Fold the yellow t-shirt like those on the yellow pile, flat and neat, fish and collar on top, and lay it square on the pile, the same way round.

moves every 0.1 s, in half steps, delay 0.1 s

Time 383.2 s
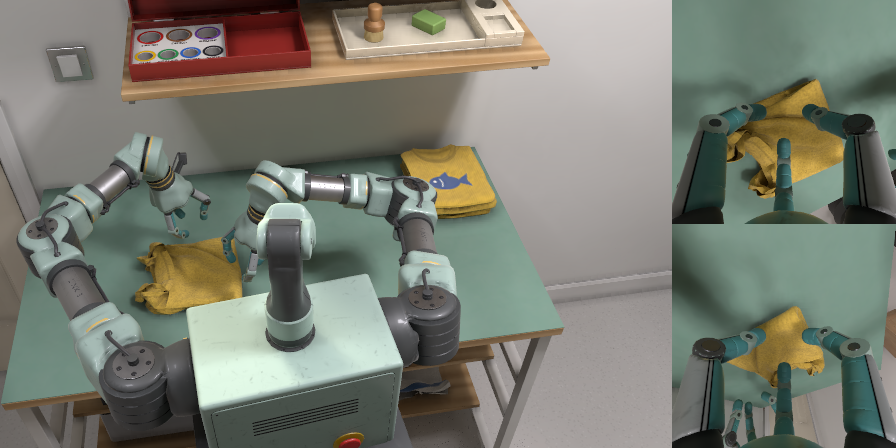C545 R451777498472596499423477441048t500468647i528516646m473516647e536734500 L416777532521596519594475524048t500532647i527484647m473484647e374720456

R504506489493514497500 L536506508503526508500
R503506491495514497500 L536504508505524507500
R503506491495512497500 L534504506505522505500
R503504491495512497500 L534504506505522505500
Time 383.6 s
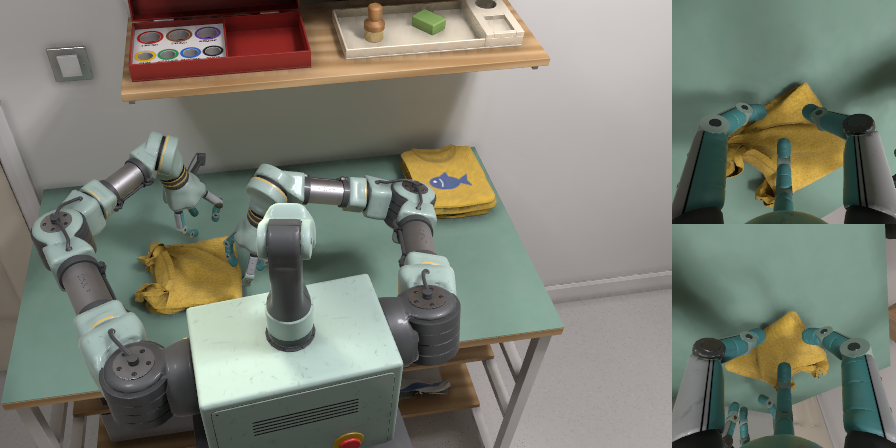C545 R452779496474596498418476448048t500468647i528516646m473516647e536736500 L422778534520596518597479508048t500532647i527484647m473484647e379720459

R503504491496512499500 L531506505503520506500
R503504493498510498500 L529504503503520506500
R503504495498510498500 L527504503503518506500
R501504496498508498500 L525502502503516504500
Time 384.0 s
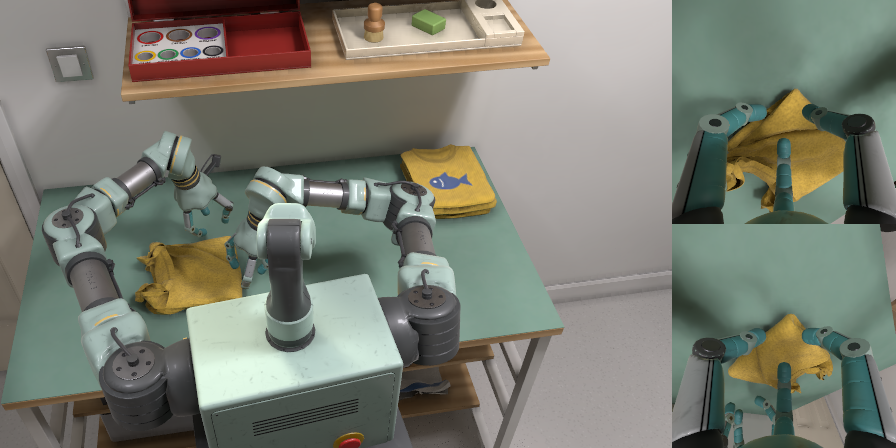C545 R452780495475597497414476455048t500468647i528516646m473516647e535737499 L427780535519597517598482496048t500532647i527484647m473484647e383720462

R501504494498508498500 L525502502501514504500
R501502496498506498500 L518502501500510502500
L514500499500508502500
hold
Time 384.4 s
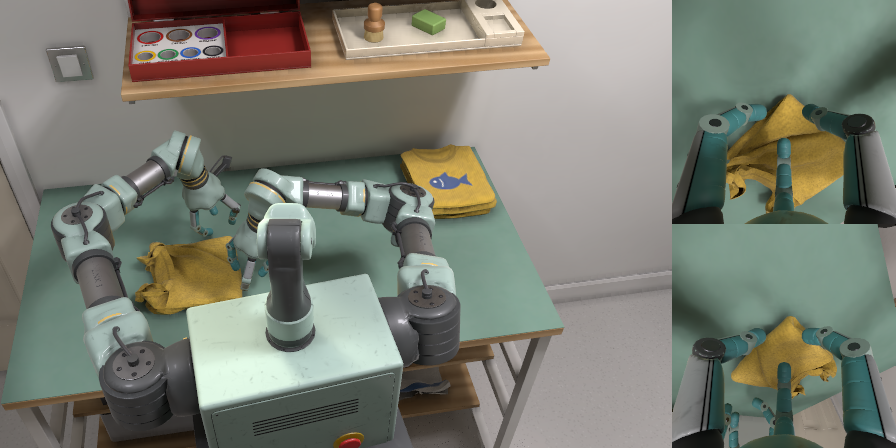C545 R452781495476597497412477459048t500468647i528516646m473516647e535738499 L431781536518597517598484488048t500532647i527484647m473484647e387720464

R500498498
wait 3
L499498496
R500498498
hold
L499498496
R500498498
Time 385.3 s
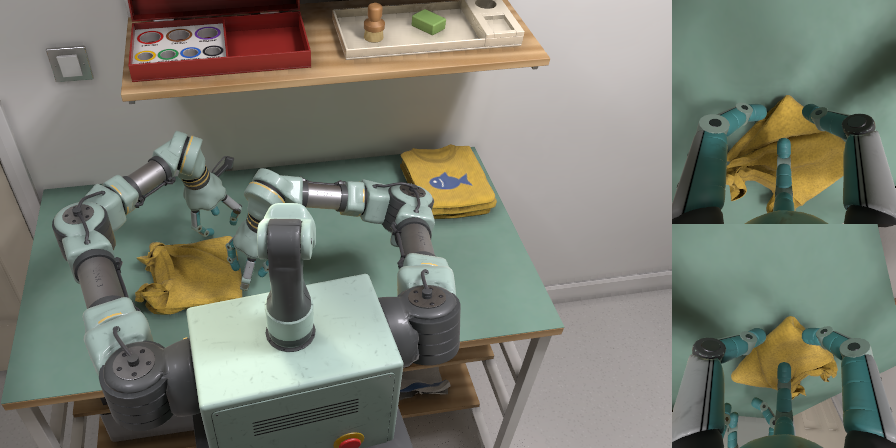C545 R452781495476597497412477459048t500468647i528516646m473516647e535738499 L431781536518597516598484486048t500532647i527484647m473484647e387720464

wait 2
R495502497500500498500t500504500i497498500m503498500 L502502498498502502500t500495500i496502500m504502500
R491508496501500496500t500506499i493496498m507495498 L502508498499504504500t500496499i495503498m505503498
R485516495501500492500t500503500i498499500m502498500 L504516497497506507500t500488496i485509494m516509494
R482522493502500489500t500506498i492496497m508495497 L504520497495508507500t500497499i496502499m504503499
